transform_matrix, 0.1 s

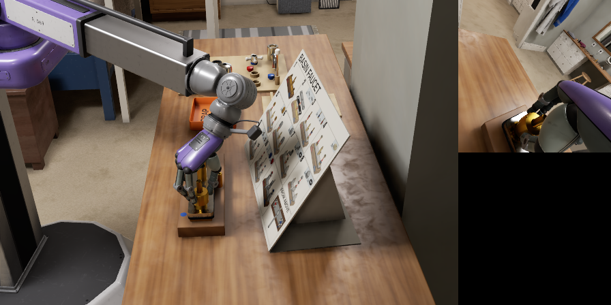R 630 -470 85, 1 0 -100, -79 -62 0, 29, tips 15 25 122, 24 68 123, 7 69 123, -8 29 64, -17 31 57. Camera 832 -1480 824, -11 84 -53, 99 11 -4
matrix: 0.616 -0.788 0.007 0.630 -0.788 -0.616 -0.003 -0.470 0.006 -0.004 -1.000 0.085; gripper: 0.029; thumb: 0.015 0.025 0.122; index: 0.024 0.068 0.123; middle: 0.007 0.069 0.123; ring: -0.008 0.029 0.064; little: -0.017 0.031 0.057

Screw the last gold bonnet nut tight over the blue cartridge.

matrix: 0.570 -0.822 -0.006 0.631 -0.822 -0.570 0.001 -0.470 -0.004 0.004 -1.000 0.085; gripper: 0.014; thumb: 0.020 0.055 0.110; index: 0.022 0.051 0.118; middle: 0.006 0.054 0.116; ring: -0.008 0.028 0.064; little: -0.017 0.030 0.058
